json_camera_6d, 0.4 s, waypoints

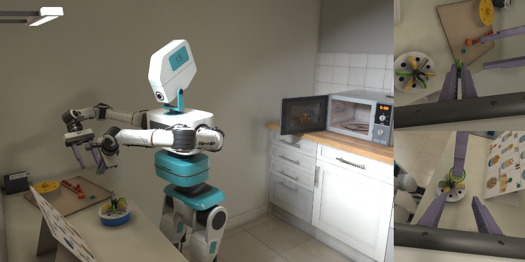R -488 149 1488, 47 83 -30, -77 21 -61, 58. L -424 174 1434, -40 60 70, -45 -79 41, 8. Base. Camera 778, -3 -96 -27
{"right": {"position": [-0.488, 0.149, 1.488], "rotation": [0.443, -0.510, -0.738, -0.765, 0.214, -0.607], "gripper": 0.058}, "left": {"position": [-0.424, 0.174, 1.434], "rotation": [-0.797, 0.152, -0.584, -0.454, -0.788, 0.415], "gripper": 0.008}, "base": [0.000, 0.000, 0.000]}

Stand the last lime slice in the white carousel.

{"right": {"position": [-0.576, 0.164, 1.540], "rotation": [0.361, -0.285, -0.888, -0.877, 0.219, -0.427], "gripper": 0.051}, "left": {"position": [-0.420, 0.186, 1.436], "rotation": [-0.951, 0.007, -0.309, -0.237, -0.656, 0.716], "gripper": 0.007}, "base": [0.000, 0.000, 0.000]}
